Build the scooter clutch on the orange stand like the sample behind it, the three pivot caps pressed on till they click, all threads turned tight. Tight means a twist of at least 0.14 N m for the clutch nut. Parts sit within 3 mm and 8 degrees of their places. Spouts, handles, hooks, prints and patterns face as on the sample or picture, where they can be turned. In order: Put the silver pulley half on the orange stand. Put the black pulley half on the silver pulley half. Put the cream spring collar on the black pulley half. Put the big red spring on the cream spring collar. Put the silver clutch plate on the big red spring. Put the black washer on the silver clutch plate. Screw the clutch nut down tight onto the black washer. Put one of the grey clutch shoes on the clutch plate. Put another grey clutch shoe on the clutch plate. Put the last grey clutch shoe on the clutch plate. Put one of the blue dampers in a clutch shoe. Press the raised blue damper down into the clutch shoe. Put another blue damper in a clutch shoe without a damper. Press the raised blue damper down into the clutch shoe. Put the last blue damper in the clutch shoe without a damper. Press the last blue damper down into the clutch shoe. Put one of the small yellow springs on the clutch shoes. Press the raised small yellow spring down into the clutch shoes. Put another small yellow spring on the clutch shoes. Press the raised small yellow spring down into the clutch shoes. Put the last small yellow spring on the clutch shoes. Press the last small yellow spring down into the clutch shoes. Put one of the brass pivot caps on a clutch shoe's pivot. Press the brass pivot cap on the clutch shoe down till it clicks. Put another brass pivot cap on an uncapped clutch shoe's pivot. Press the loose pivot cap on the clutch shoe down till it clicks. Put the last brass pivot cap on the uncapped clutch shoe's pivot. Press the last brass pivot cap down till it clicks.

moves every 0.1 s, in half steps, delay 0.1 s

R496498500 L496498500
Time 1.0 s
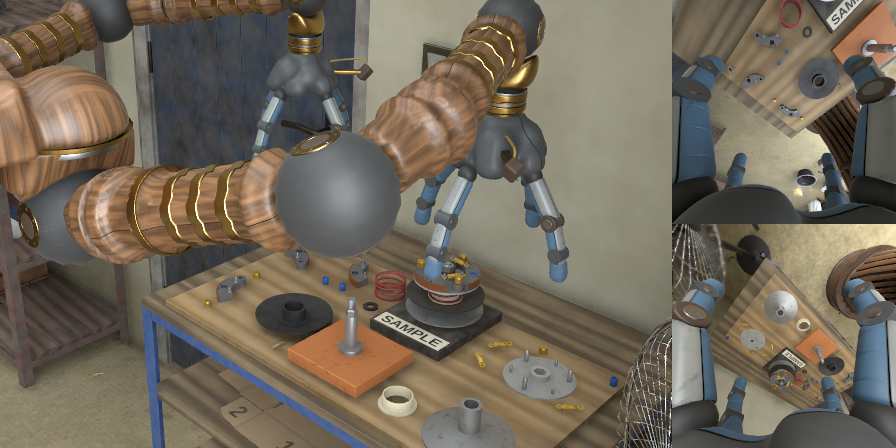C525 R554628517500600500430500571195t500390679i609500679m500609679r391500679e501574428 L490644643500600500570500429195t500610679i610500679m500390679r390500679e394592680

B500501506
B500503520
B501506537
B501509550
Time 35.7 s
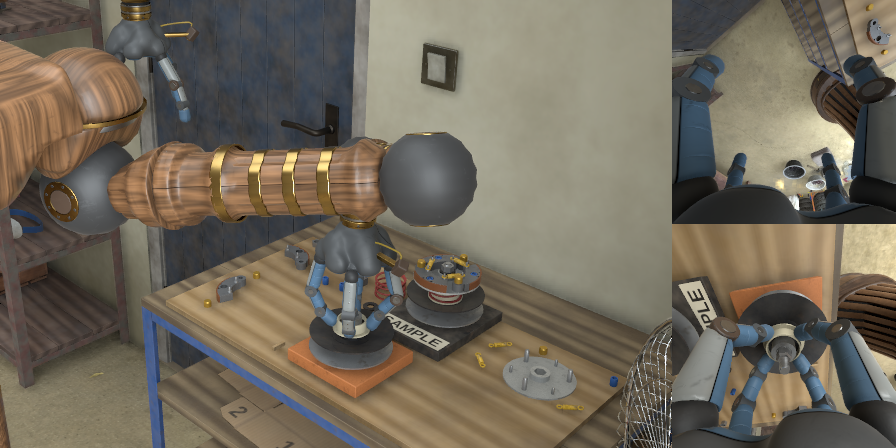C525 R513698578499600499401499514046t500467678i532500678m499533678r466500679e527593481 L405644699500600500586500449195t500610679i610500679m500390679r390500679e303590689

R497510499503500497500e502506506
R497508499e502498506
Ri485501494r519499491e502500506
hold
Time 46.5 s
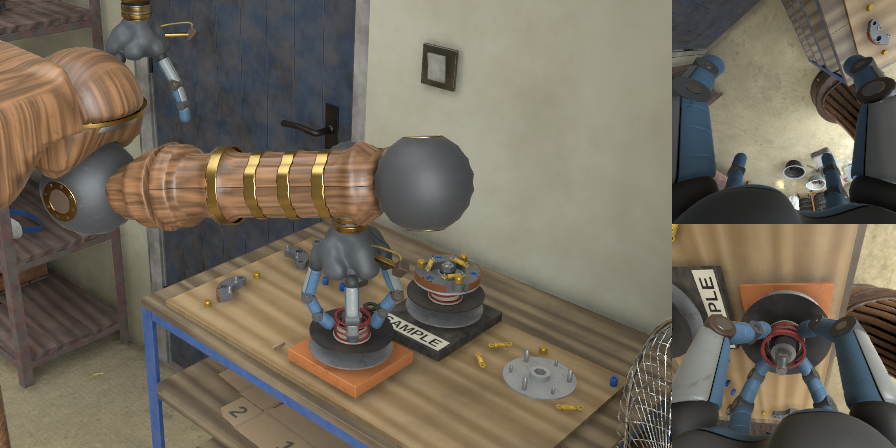C525 R513697578505600505400505501060t500460679i539500678m499540679r461500678e526592478 L406644699500600500586500449195t500610679i610500679m500390679r390500679e303590689

Rm501504500
Rr498500500
Rt500499500i501500500
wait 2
R498480501
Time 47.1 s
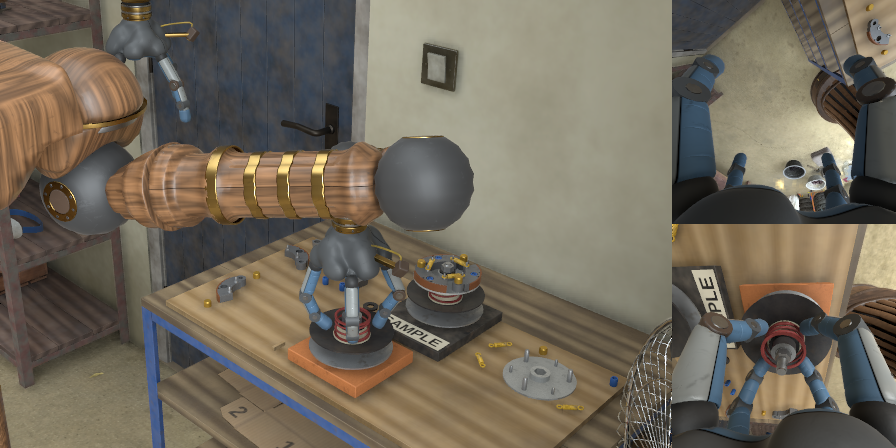C525 R513697578505600505400505501067t500457679i543500678m500543679r457500678e526592478 L406644699500600500586500449195t500610679i610500679m500390679r390500679e303590689

R497458503t500503500i498500500m500498500r502500500
R498438510t500508500i493500500m500492500r507500500
R501426523497500499500t500512500i489500500m500489500r511500500e499454529
R508432553496500500500t500512500i489500500m500488500r511500500e512458563
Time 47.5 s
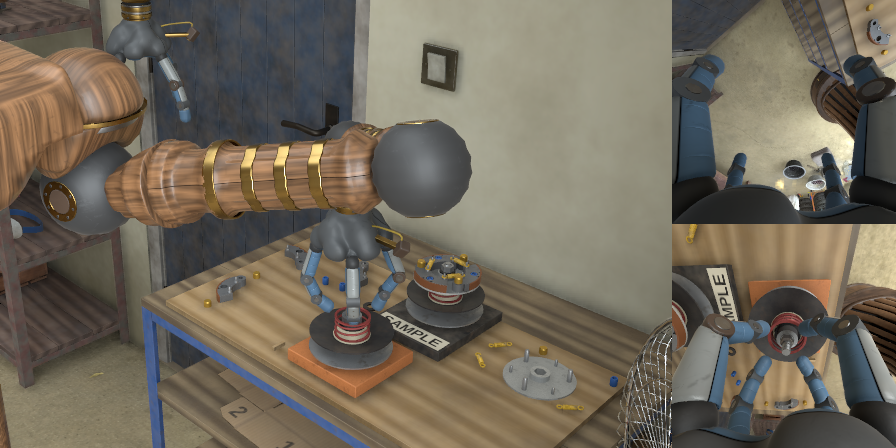C525 R513685581505600504400505501054t500464679i538500679m500538679r463500679e525584479 L405644699500600500586500449195t500610679i610500679m500390679r390500679e303590689

R510450580496500500500t500505500i490500500m500493500r510500500e523474595
R513484597493500499500t500504500i496500500m500495500r504500500e531498619
R515514600492500497500t500501500i500500499m500499500r500501500e532516626
R514538598495500498500t500507497i493500496m500491496r507500496e527532623
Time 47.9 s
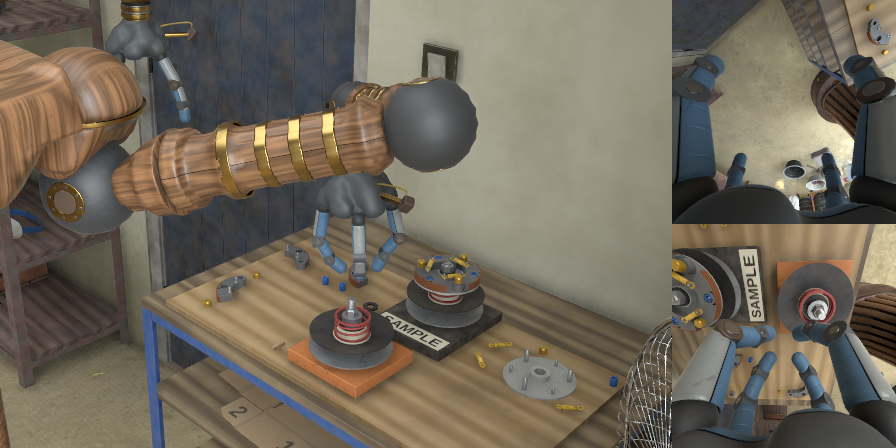C525 R517681601506600499400506501040t500471679i530500678m500530679r470500679e531582502 L406644699500600500586500449195t500610679i610500679m500390679r390500679e303590689

R513550592495500498500t500501500i498500500m500498500r502500500e521542619
R512562584495500498500t500505498i494500498m500493497r507500497e515548611
R511568576497500497500t500509495i487500494m500486493r514500493e508552601
R510568563498500496500t500499501i502500502m500502502r498500502e504554585
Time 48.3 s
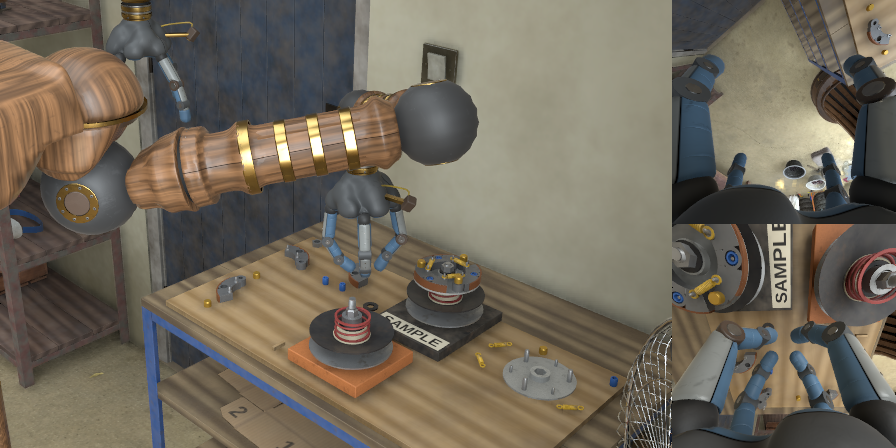C525 R520694620506600494400506500025t500477676i523500675m500522675r478500675e534592526 L405644699500600500586500449195t500610679i610500679m500390679r390500679e303590689

R508564549498500496500t500500501i500500501m500500501r500500501e502550565
R504552529t500503499i495500498m500495498r505500498e500542546
R501538513t500496502i504500502m500505502r495500502e499528529
R499518503t500495502
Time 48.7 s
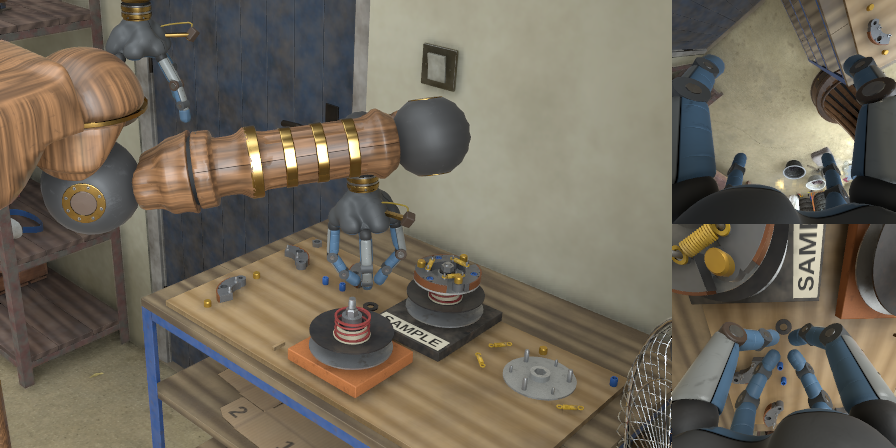C525 R521706628507599492400507500020t500479676i519500675m500519675r481500675e534600536 L405644699500600500586500449195t500610679i610500679m500390679r390500679e303590689

hold
R498498496
hold
hold
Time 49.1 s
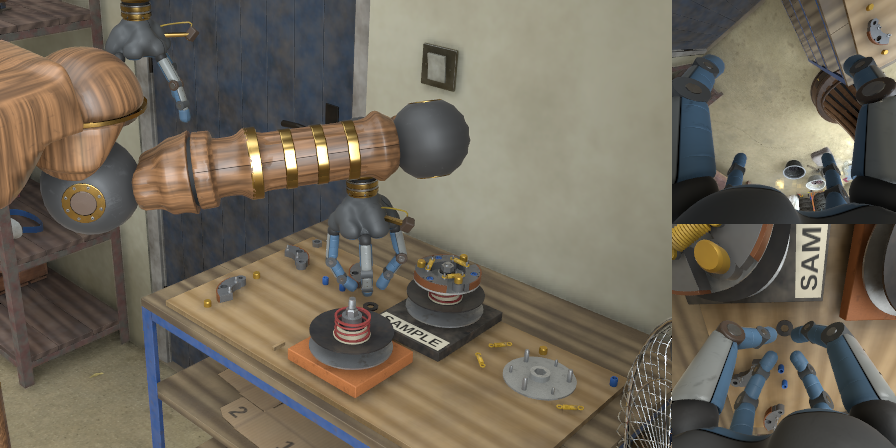C525 R521707628508599493400508500035t500473679i527500679m500527679r473500678e534600536 L405644699500600500586500449195t500610679i610500679m500390679r390500679e303590689

hold
R504504494
R508510488498502501500
R508522488
R507530491
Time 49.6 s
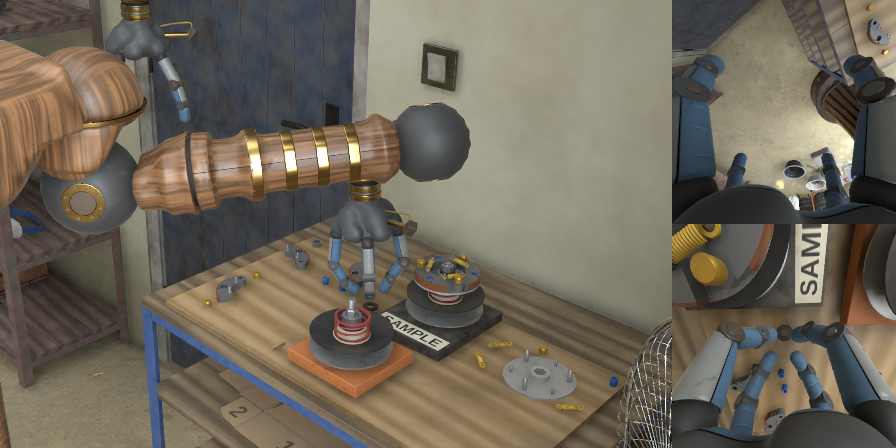C525 R523709626507599492400507501035t500473679i527500679m500527679r473500678e534602535 L405644699500600500586500449195t500610679i610500679m500390679r390500679e303590689

R503528492
R500520496
R497510499
hold
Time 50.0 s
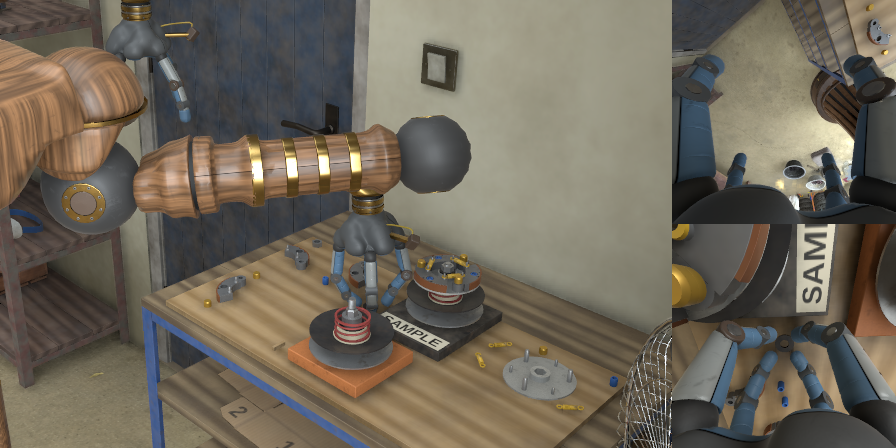C525 R524714625507599492400507501035t500473679i527500679m500527678r473500678e535605535 L405644699500600500586500449195t500610679i610500679m500390679r390500679e303590689

Rt500503500i498500500m500498500r502500500
Rt500505500i492500500m500493500r507500500
Rt500505500i496500500m500496500r509500500
Rt500505500i495500500m500496500r504500500
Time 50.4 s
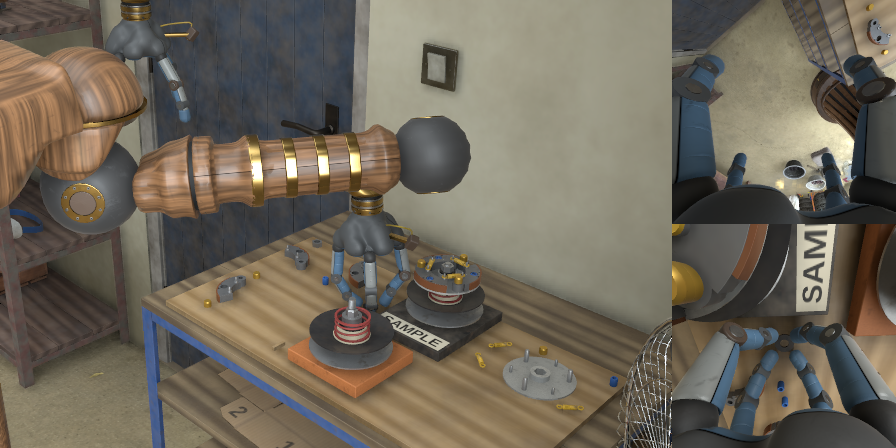C525 R524714625507599492400507501026t500477679i522500679m500522678r478500678e535605535 L405644699500600500586500449195t500610679i610500679m500390679r390500679e303590689

Rt500505500i495500500m500496500r504500500
R499498498t500504500
Rt500501499i498500499m500499500r501500500
Rt500504498i494500497m500495498r506500498
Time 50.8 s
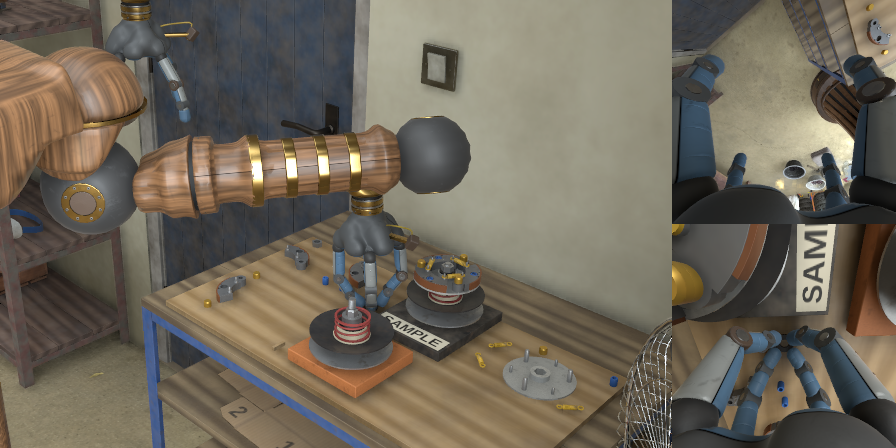C525 R524714625507599492400507501018t500482679i518500679m500519679r481500678e535605535 L405644699500600500586500449195t500610679i610500679m500390679r390500679e303590689

R497498499t500504498m500495497r506500497
R493498503
R487498506
R481498510t500497502i503500502m500503502r497500502
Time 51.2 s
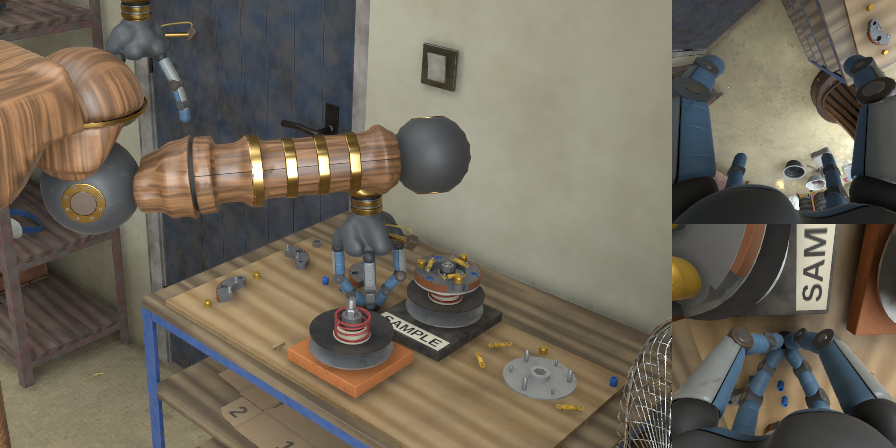C525 R523714626507599492400507501010t500485677i514500676m500515676r487500676e534606535 L405644699500600500586500449195t500610679i610500679m500390679r390500679e303590689

R473498514t500499500i499500499m500499500r501500500e496500526
R470498515t500501500e496500526
R471498514t500499501i503500502m500502502r497500502e495504528
R477498512
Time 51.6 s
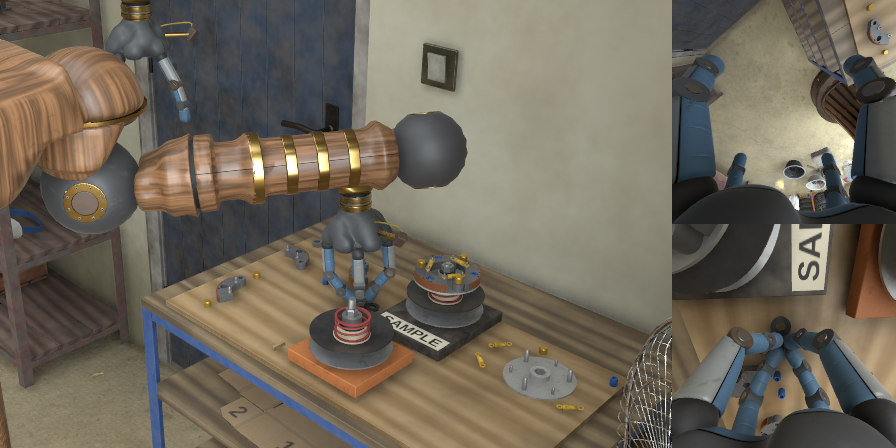C525 R517714629507599492400507501011t500485677i514500676m500515677r486500677e534605540 L405644699500600500586500449195t500610679i610500679m500390679r390500679e303590689

R483498507t500494501i508500502m500506502r492500502
R491498504t500490501i511500501m500510501r489500501
Rt500490500i510500500m500510500r490500500
hold
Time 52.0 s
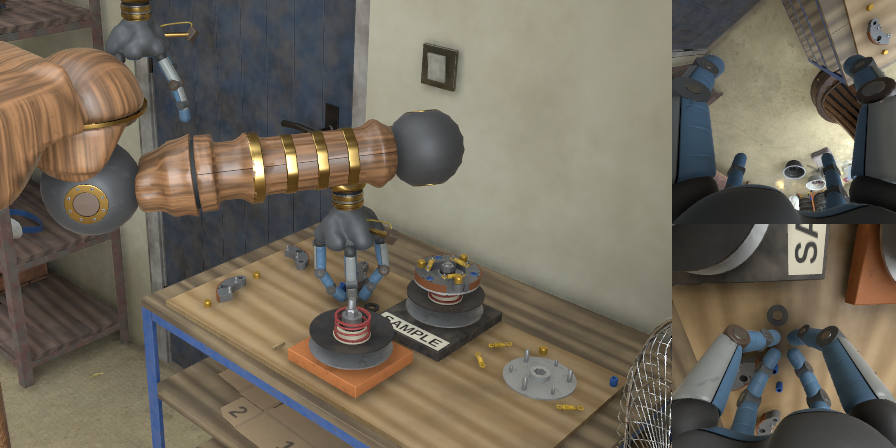C525 R515714631507599492400507501029t500475679i524500679m500523678r477500678e533606542 L405644699500600500586500449195t500610679i610500679m500390679r390500679e303590688

Rm500506501r494501501
Rm500505501
R499498498t500497500i503500500m500507501r493501501
R499494498t500496500i504500500m499509501r491500501
R497486499r492500501
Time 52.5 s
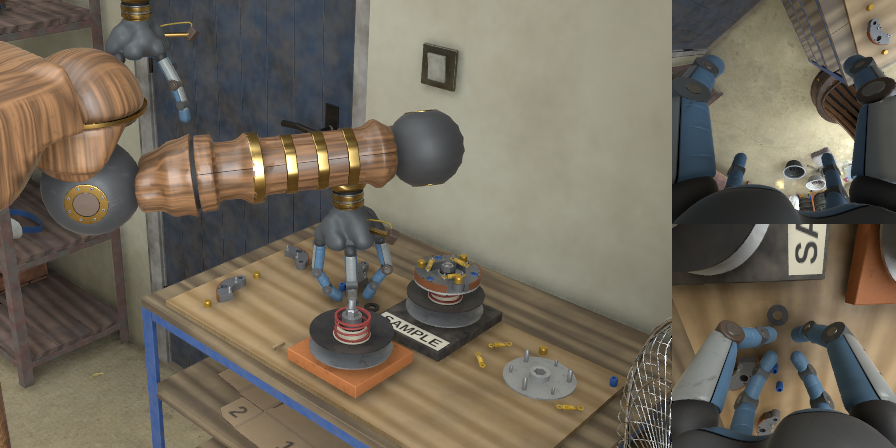C525 R515714631507599492400507501037t500472679i528500679m500529678r472500678e533606542 L405644699500600500586500449195t500610679i610500679m500390679r390500679e303590689

R497478499m500502500r498500500
R497474499m500498500r502500500
R490470507
R482470514m500497500
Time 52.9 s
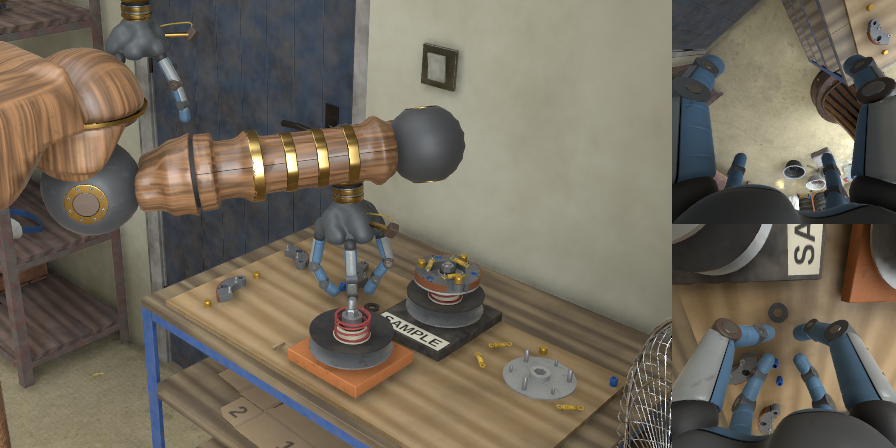C525 R515710631507599492400507501046t500468679i531500679m500534679r467500679e533603541 L405644699500600500586500449195t500610679i610500679m500390679r390500679e303590688

R486482513
Rr501500500
hold
hold
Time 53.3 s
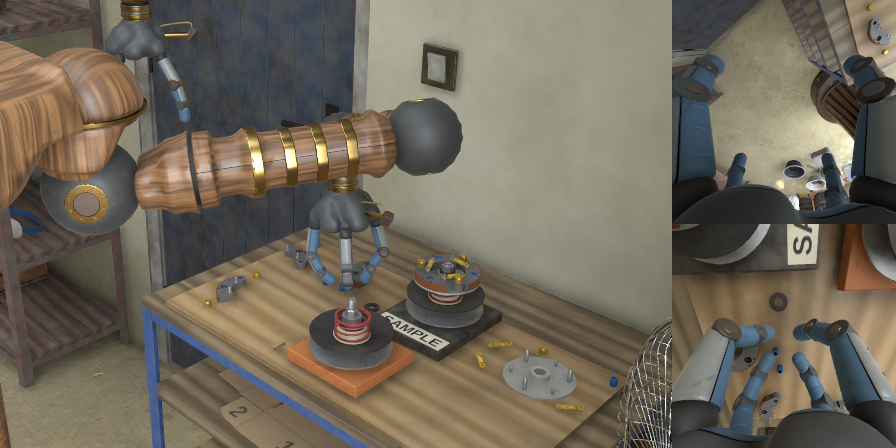C525 R512707633507599492400507501044t500468679i531500679m500532679r468500679e533602543 L405644699500600500586500449195t500610679i610500679m500390679r390500679e303590689

hold
hold
R506490493502496499500e500492496
R515484485502490499500t500502500i498500500m500497500r503500500e503486481
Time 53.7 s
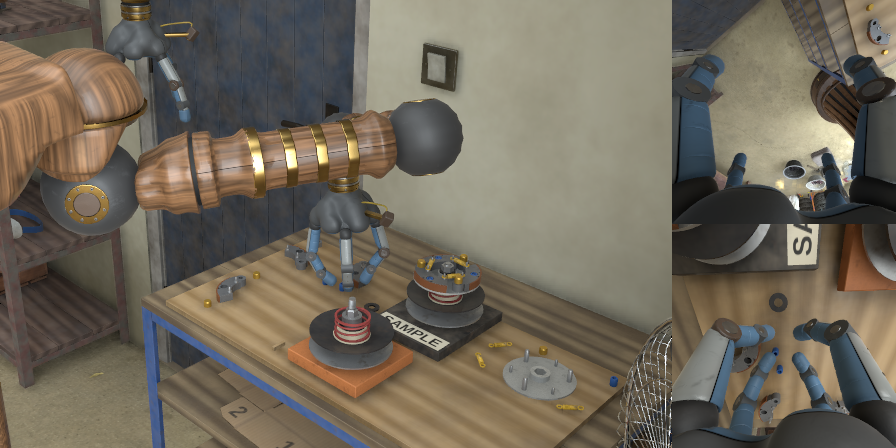C525 R513707633507599492400507501044t500468679i531500679m500532679r468500679e533601542 L405644699500600500586500449195t500610679i610500679m500390679r390500679e303590688

R526488474504482498500t500503499i496500498m500495498r505500498e506492467
R534496468504478498500t500512495i482500492m500481491r519500491e507498460
R531506471504482498500t500501500i499500500m500499499r502500499e506504467
R520512481502488499500t500507497i489500495m500488495r512500495
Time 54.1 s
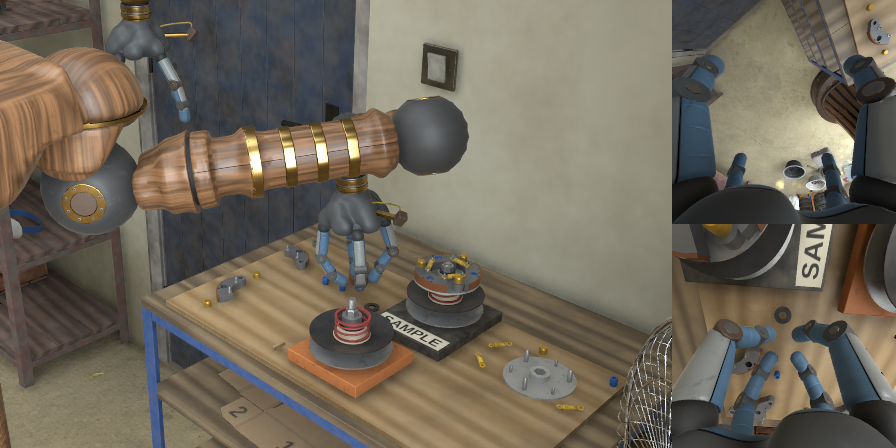C525 R519705628509599496401509488026t500476676i522500675m500521675r479500675e534599533 L405644699500600500586500449195t500610679i610500679m500390679r390500679e303590689

R509508490t500496503i507500504m500508505r492500505
Rt500503499i496500499m500497499r503500499
Rt500509495i487500493m500487493r513500493
R497498499t500497501i505500502m500505502r495500502
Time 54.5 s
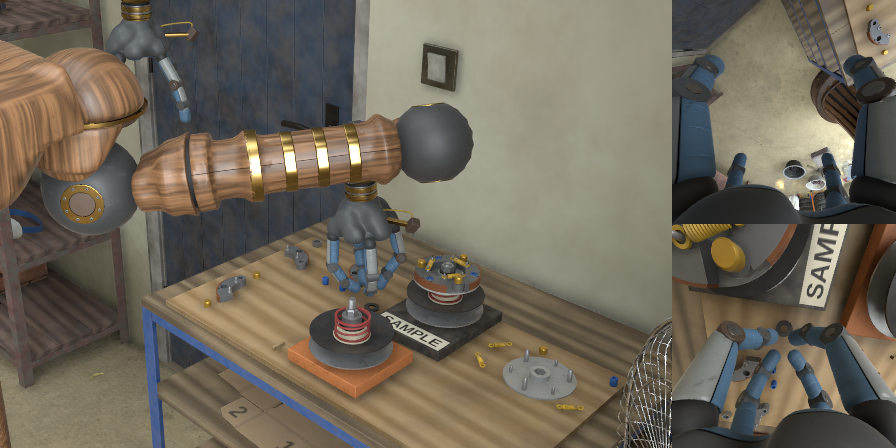C525 R521707626509600497402509484026t500476677i522500676m500521676r479500676e534600532 L405644699500600500586500449195t500610679i610500679m500390679r390500679e303590689

Rt500494503
R499500498502502499500i513500507
R501500497502506499500t500497502
R505502496502510499500
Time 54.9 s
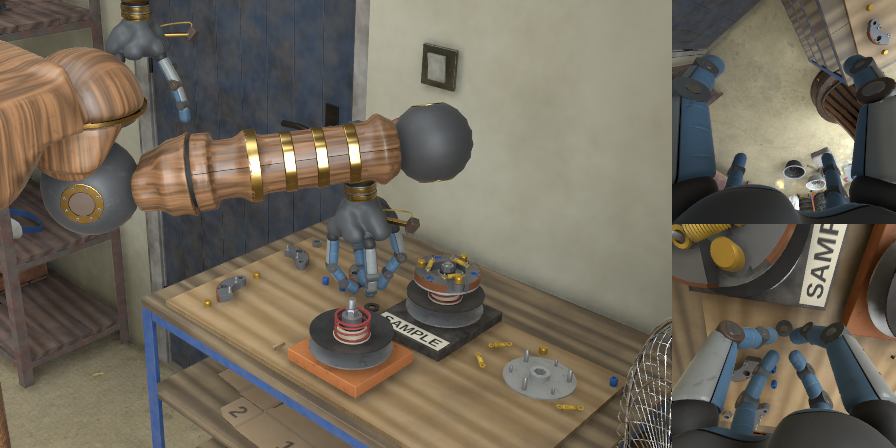C525 R521707626510599497402509485034t500473678i527500678m500526678r474500678e534600532 L405644699500600500586500449195t500610679i610500679m500390679r390500679e303590689

R507506495502512499500
R507508495502514499500
R507510495502516499500
R504518494502512499500
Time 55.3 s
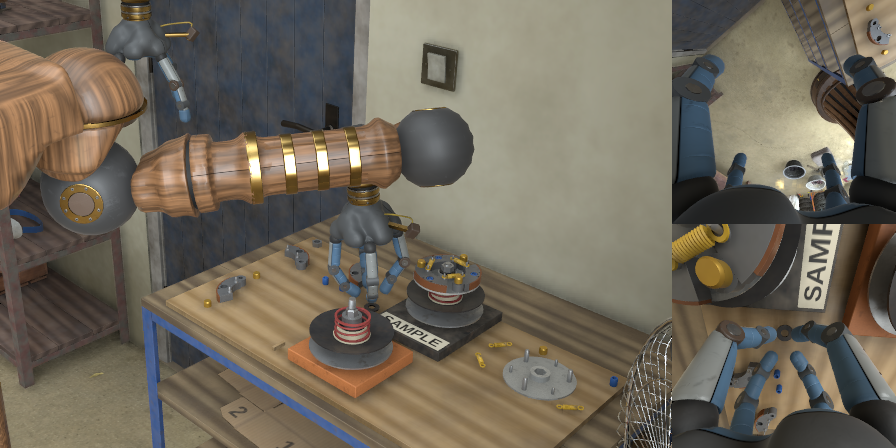C525 R523709625510599497401510495036t500472679i528500679m500527678r473500678e535602530 L405644699500600500586500449195t500610679i610500679m500390679r390500679e303590689

R502524495502508499500
R501522497
R499516498499502498500e499508513
R497508499e499504513
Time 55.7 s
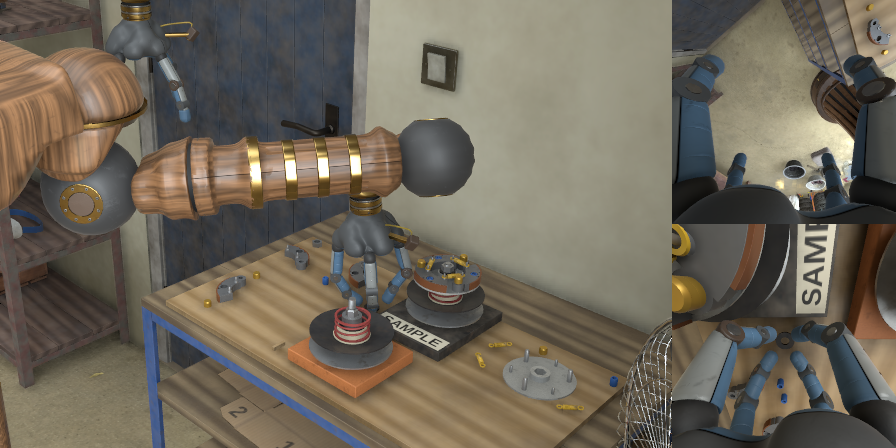C525 R524714625510599497400510501036t500472679i528500679m500527678r473500678e535605531 L405644699500600500586500449195t500610679i610500679m500390679r390500679e303590689

Re499504509
Rm500501501
Rt500503500i497500500m500499501r502500501
Rt500509500i495500500m500494501r507500501
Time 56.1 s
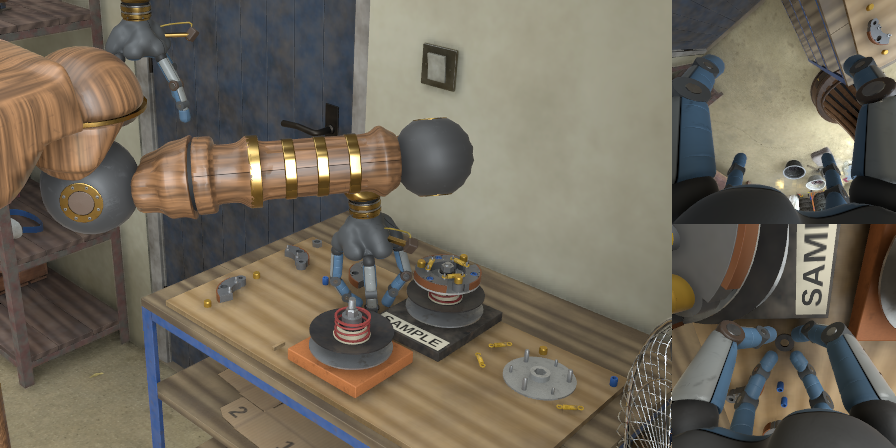C525 R524714625510599497401510501035t500472679i528500679m500526678r473500678e535605531 L405644699500600500586500449195t500610679i610500679m500390679r390500679e303590689

Rt500505500i494500500r505500500
Rt500505500i494500500r506500500
Rt500504500i494500499m500495500r505500499
Rt500503499i496500498m500497499r505500498
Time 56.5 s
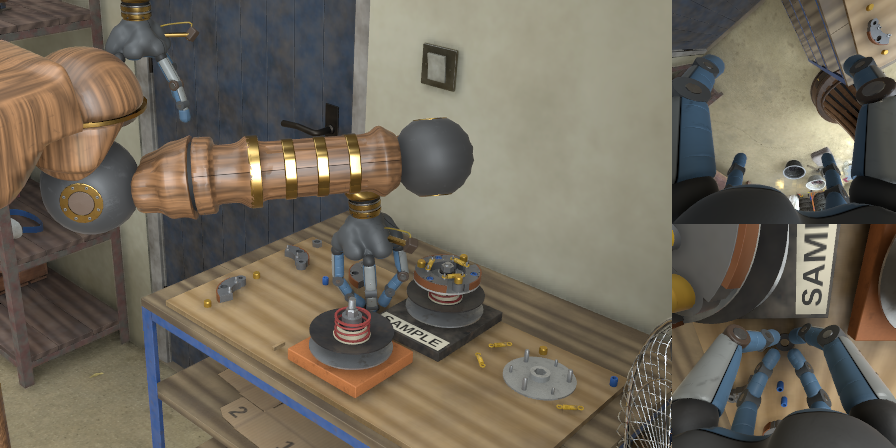C525 R524714625510599497401510501022t500479679i522500679m500520679r479500679e535605531 L405644699500600500586500449195t500610679i610500679m500390679r390500679e303590689

Rt500505498i494500497m500494498r507500497
Rt500504498i495500497m500495497r506500497
hold
R494498502
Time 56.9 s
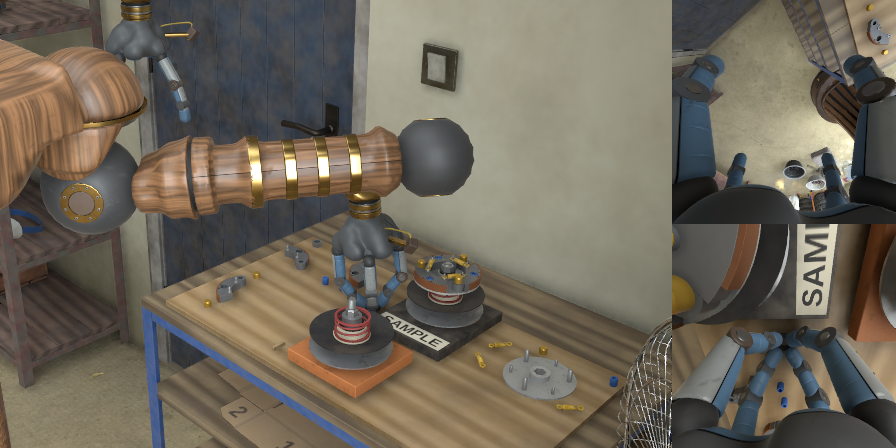C525 R524714625510599497401510501012t500484677i518500678m500516677r483500678e535605531 L405644699500600500586500449195t500610679i610500679m500390679r390500679e303590689

R487498506m500498499
R481498510
R473498514i499500500
R470498515t500497501i505500502m500505502r496500502
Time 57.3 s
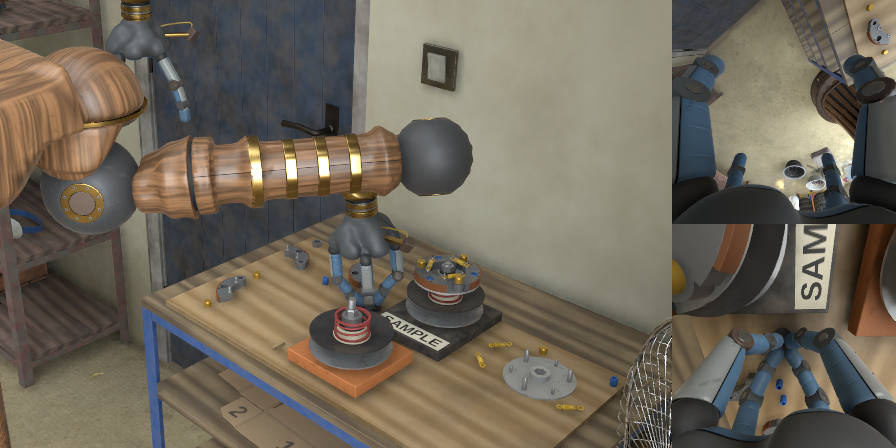C525 R521714626510599497401511501009t500485677i514500676m500514676r487500676e535606534 L405644699500600500586500449195t500610679i610500679m500390679r390500679e303590689

R471498514t500501500i500500501m500500501r501500500e496502530
R477498512t500501500i499500500m500499500
R482498508i498500499r502500499
Rt500497500i502500500m500502500r497500500
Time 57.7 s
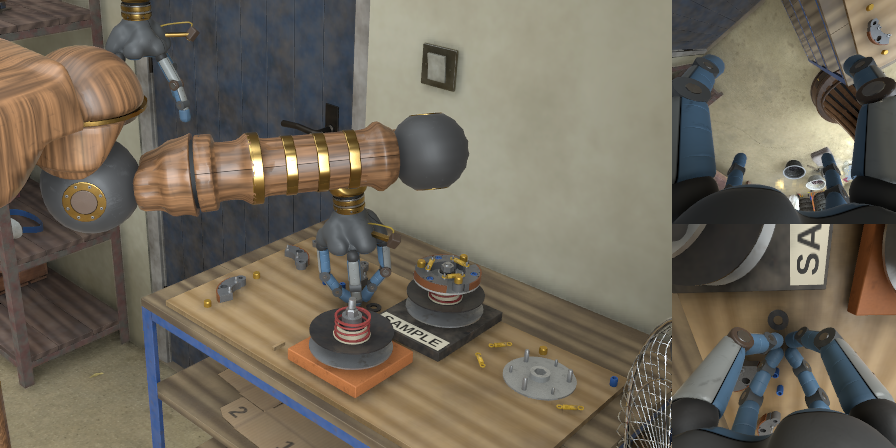C525 R516714629511599497401511501010t500485677i516500677m500515677r486500676e534605537 L405644699500600500586500449195t500610679i610500679m500390679r390500679e303589689

Rt500491502i509500502m500509502r490500502
Rt500488502i512500503m500513503r486500503
R498498501t500490501i510500502m500511502
Ri506500501m500507501
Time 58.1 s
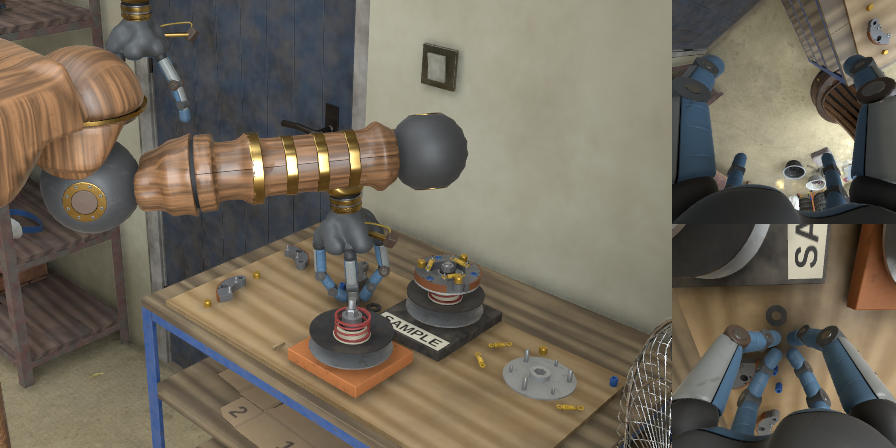C525 R515714630511599497401511501027t500476679i523500678m500522678r477500678e534605538 L405644699500600500586500449195t500610679i610500679m500390679r390500679e303590689

R497498499t500498500m500506501
Rm500505501
Rt500497500i503500500m500507501r497500500
R499494498t500496500i504500500m500509501r495500500
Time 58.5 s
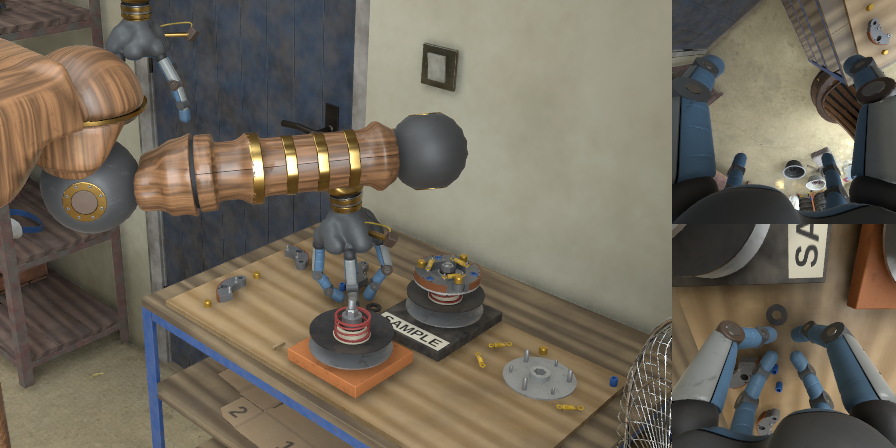C525 R515714630510599497401510501036t500472679i528500679m500528678r472500679e534605538 L405644699500600500586500449195t500610679i610500679m500390679r390500679e303590689

R499486498i504500500m500509501r496500500
R497478499m500504501
R496474500m500499500
R490470507m500497500
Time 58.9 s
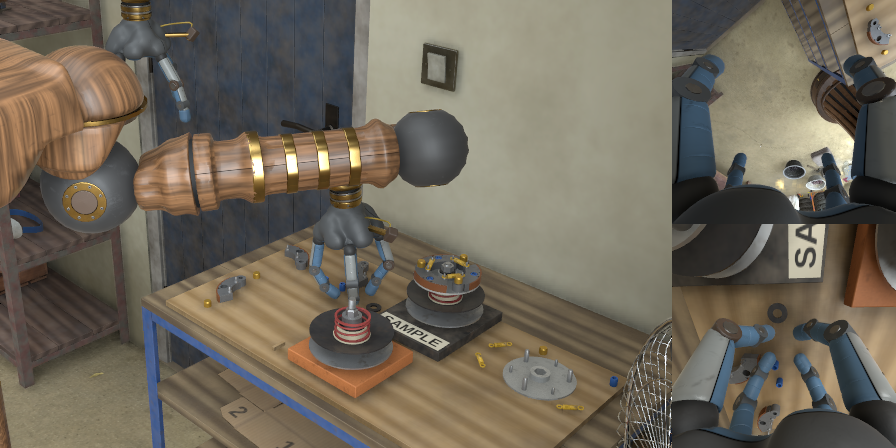C525 R515710630510599497401510501047t500469679i531500679m500535679r469500679e534603538 L405644699500600500586500449195t500610679i610500679m500390679r390500679e303590689

R483470512
R484482509m500498500e495490519
hold
hold
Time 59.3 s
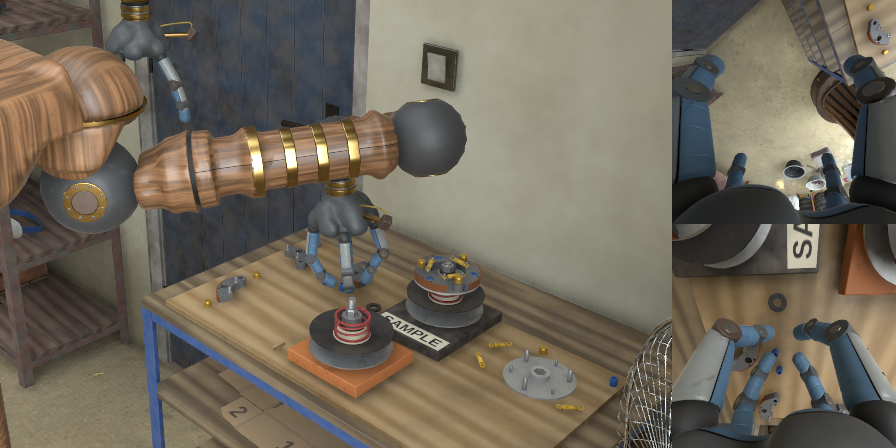C525 R513707632511599497401511501044t500469679i532500679m500532679r469500679e533601540 L405644699500600500586500449195t500610679i610500679m500390679r390500679e303590689

L499498498
R499498498
hold
R503494497500498500500
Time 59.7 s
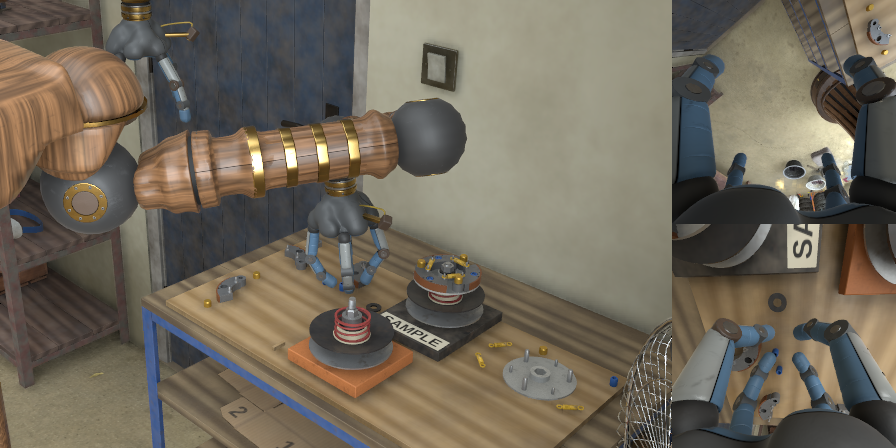C525 R513707632510599497401510501044t500469679i532500679m500532679r469500679e533601539 L405644699500600500586500449195t500610679i610500679m500390679r390500679e303590689

R509486492498494501500
R524486485495488504500i499500500m500498500r501500500
R538492477493480505500t500508497i488500495m500488495r512500495
R539502475493480503500t500502500i498500500m500497500r503500500
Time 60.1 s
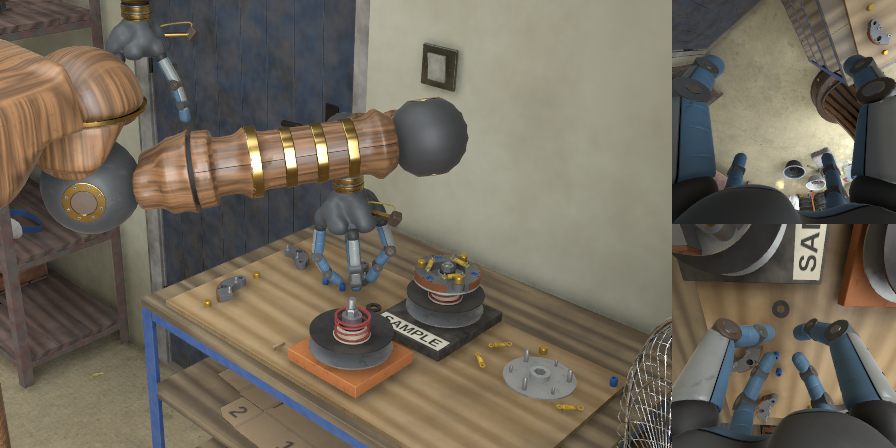C525 R518705629508600495401508491039t500470678i529500678m500529678r471500678e534600536 L405644699500600500586500449195t500610679i610500679m500390679r390500679e303590689

R529510481494486502500t500505498i492500497m500491497r509500497
R515510489496492502500t500513494i481500490m500480490r519500490e500506504
R505504496498496501500t500501500i499500500m500499500r501500500
Rt500506498i492500496m500492496r509500496
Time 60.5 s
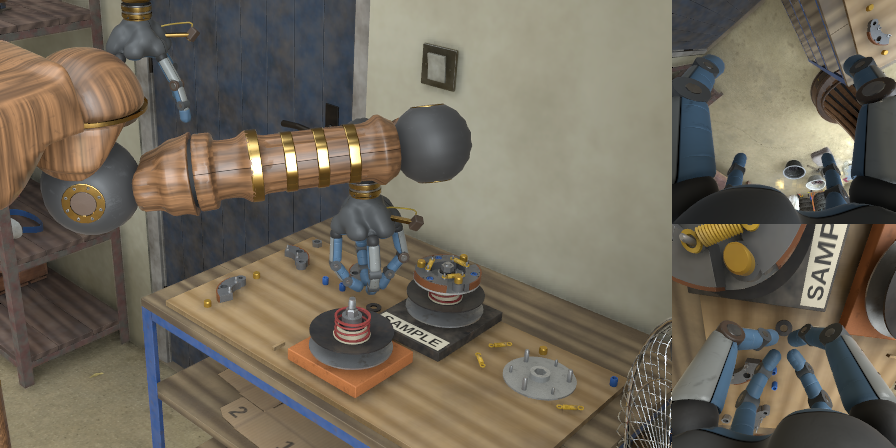C525 R522707626507599492402506483014t500481674i515500672m500514672r486500672e534601534 L406644699500600500586500449195t500610679i610500679m500390679r390500679e303590689

Rt500492505i513500507m500514507r486500507
hold
R500502496r489500505
R508506492
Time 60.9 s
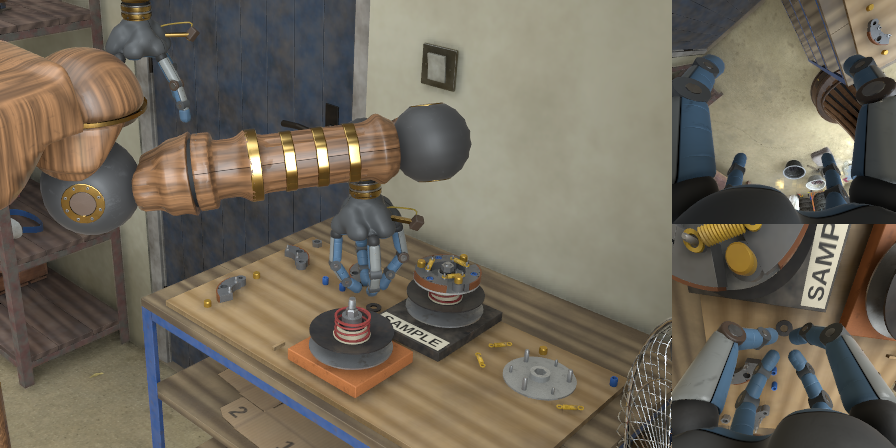C525 R523707626507599492402506483033t500473679i526500678m500526678r474500678e534601534 L405644699500600500586500449195t500610679i610500679m500390679r390500679e303590689

R511516489
R509528490
R506530493
R501524497
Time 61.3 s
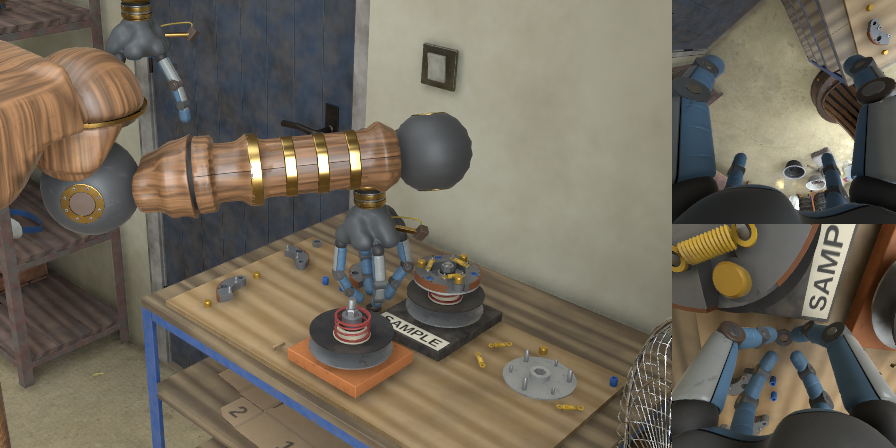C525 R525712624507599492402506483035t500473679i527500679m500527679r473500679e535605533 L406644699500600500586500449195t500610679i610500679m500390679r390500679e303590689

R499514498
R497504499
hold
Rt500503500i498500500m500497500r502500500
Rt500506500i492500500m500495500r504500500
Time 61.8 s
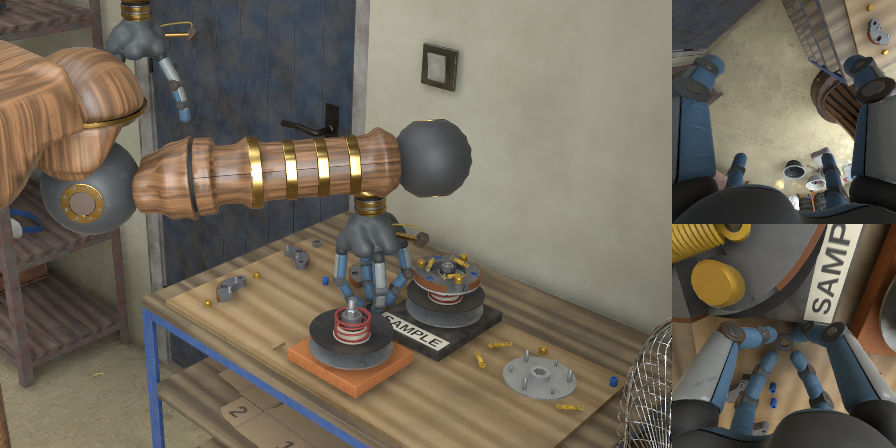C525 R525714624507599492402506483035t500473679i527500679m500527679r473500679e535606533 L405644699500600500586500449195t500610679i610500679m500390679r390500679e303590689

Ri495500500m500495500
Rt500506500i495500500m500495500r504500500
Rt500505500i495500500m500495500r504500501
Rm500495500r504500501
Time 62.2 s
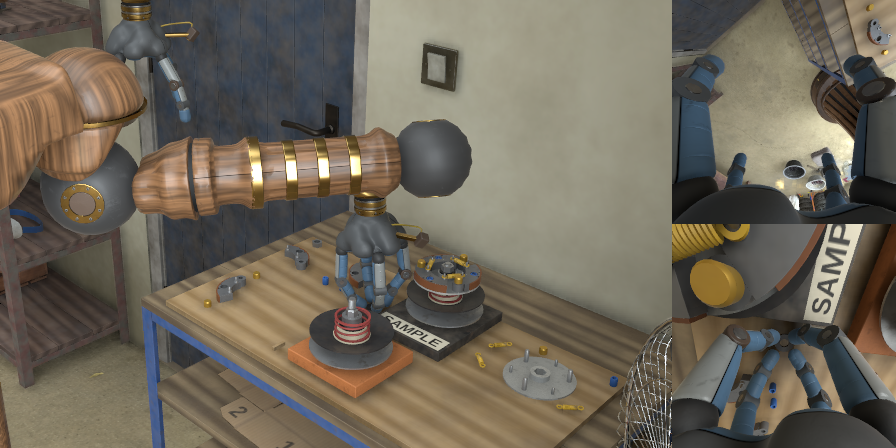C525 R525714624507599492402506483022t500480679i522500679m500522679r477500679e535606533 L405644699500600500586500449195t500610679i610500679m500390679r390500679e303590689

Rt500501500i499500500m500499500r502500500
Ri499500500m500498500r503500500
Ri499500500r503500500
R494498501e498498512
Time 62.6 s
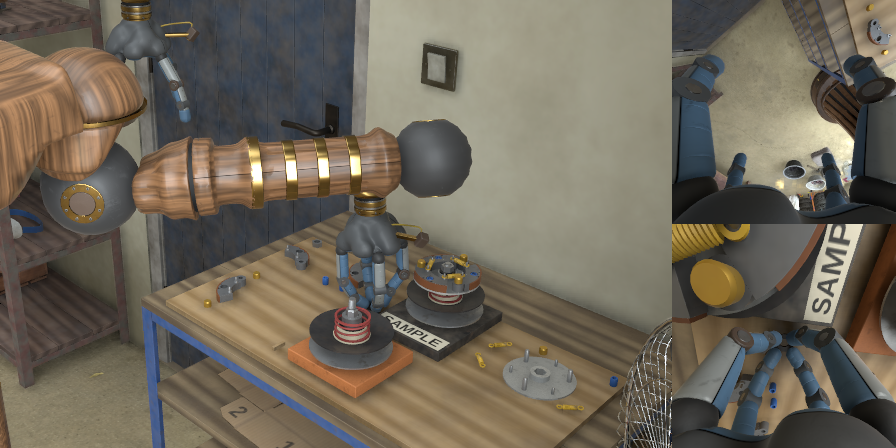C525 R525714624507599492402506483017t500482679i519500679m500518679r481500679e535606533 L405644699500600500586500449195t500610679i610500679m500390679r390500679e303590689

R486498502t500501500e498498512
R475500507e498502516
R469498509e497504523
R465498510r499500500e497504523
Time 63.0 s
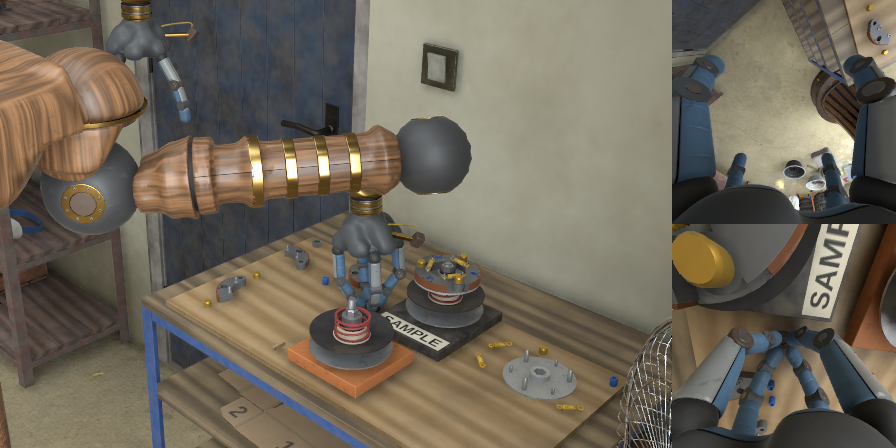C525 R521714625507599493402506483015t500482679i518500679m500517679r484500679e534605536 L406644699500600500586500449195t500610679i610500679m500390679r390500679e303590689

R465498510e496504526
R471498508
R481498506t500498500i502500500m500502500r497500500
R490498502t500492500i507500500m500509500r492500500
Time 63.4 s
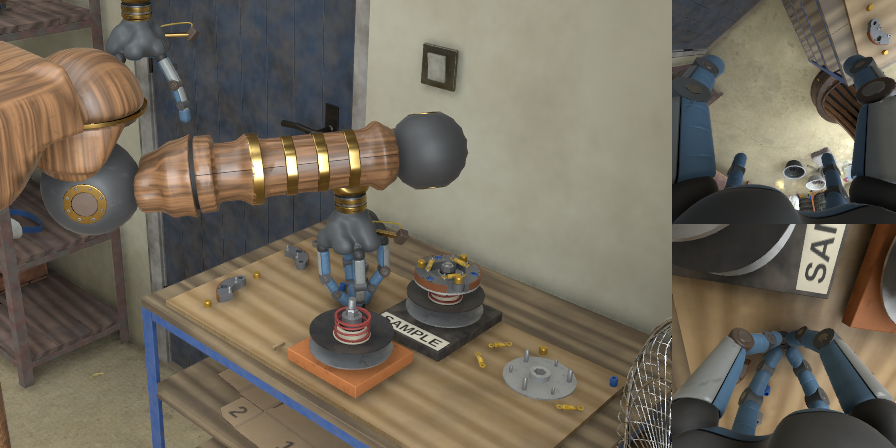C525 R516714627507599492402506483015t500483679i518500679m500517679r483500679e534605538 L405644699500600500586500449195t500610679i610500679m500390679r390500679e303590689

Rt500490500i510500500m500510500r490500500
R497498499
hold
hold
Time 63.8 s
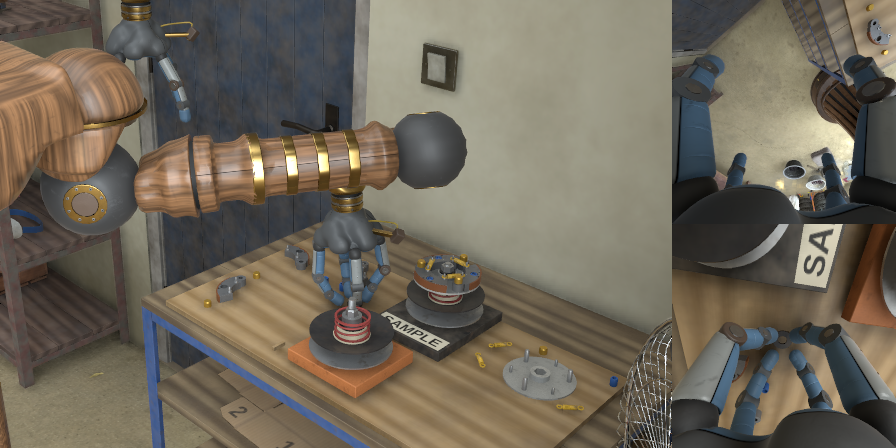C525 R514714628507599492402506483033t500473679i526500679m500526679r475500678e534605539 L405644699500600500586500449195t500610679i610500679m500390679r390500679e303590689

Rt500498500i502500500m500503500r497500501
R499494498t500496500i504500500m500505500r494500501
R499486498r493500501
R497478499r496500500
R496474500
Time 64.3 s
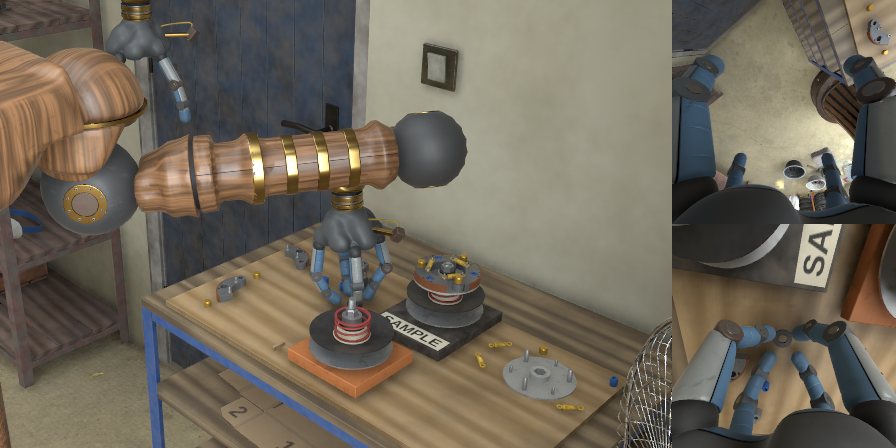C525 R514712628507599492402506483043t500469679i531500679m500531679r468500679e534604539 L406644699500600500586500449195t500610679i610500679m500390679r390500679e303590689

R490472507
R481472512r501500500
R484482509
hold
